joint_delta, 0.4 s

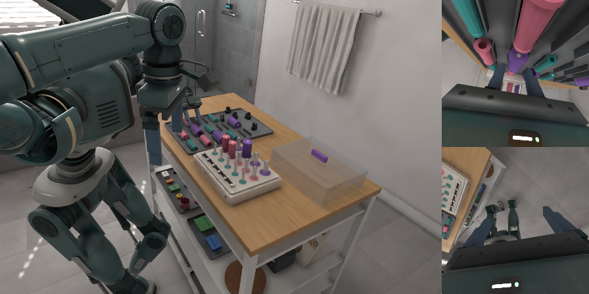R joints 147 52 -115 112 -51 98 -125, 349 -227 379, 0 0 -100, 0 -100 0, 110. L joints 113 135 -125 107 114 -69 95, 221 466 54, 44 -55 -71, 78 63 0, 41. Torso joints 409. Base. Camera 518 -667 662, -12 84 -53, 98 18 5

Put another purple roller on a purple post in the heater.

R499499500500500500500500 L509495466483498520480500 B500500500
